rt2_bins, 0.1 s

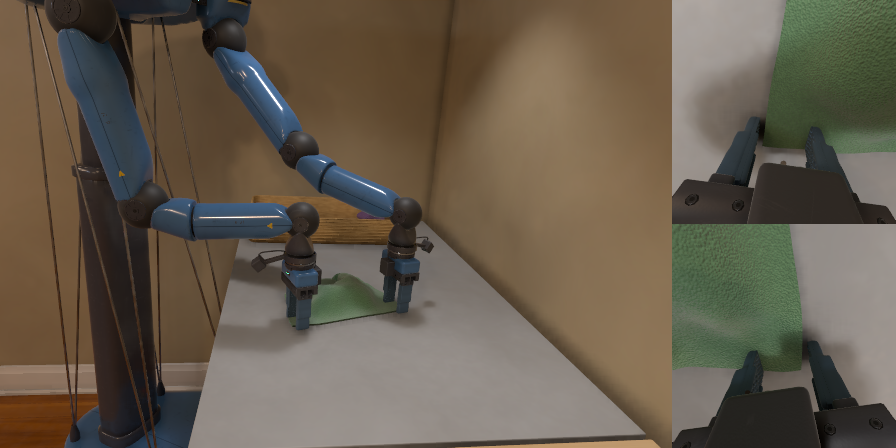R 456 -50 815, 0 0 -100, 74 -67 0, 49. L 628 133 816, -1 0 -100, -74 67 0, 50. Base. Camera 859 -877 1306, -35 89 -28, 92 38 6

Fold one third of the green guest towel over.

0 126 130 128 128 128 128 179 126 130 128 128 128 128 187 128 128 128
